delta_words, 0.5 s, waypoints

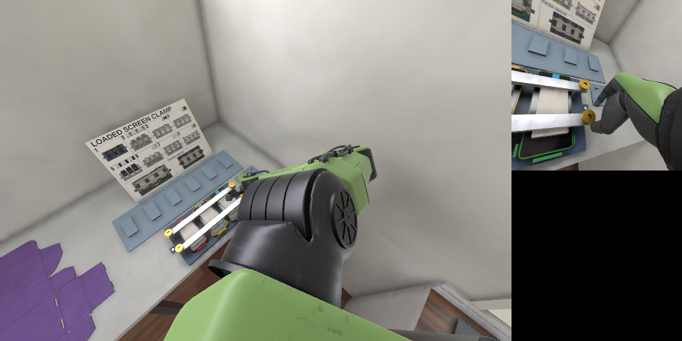R -47 702 423, 0 100 2, -23 -2 97, 19, tips 8 22 124, 15 69 125, 6 44 74, -10 40 66. Base. Head -68 53. Camera 769, 0 79 61, 100 0 0

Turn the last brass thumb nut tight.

R left 23 up 2 near 35 tipnear 2 close 4t510505501i500500500m500500500r500500500 B500500501 E501500
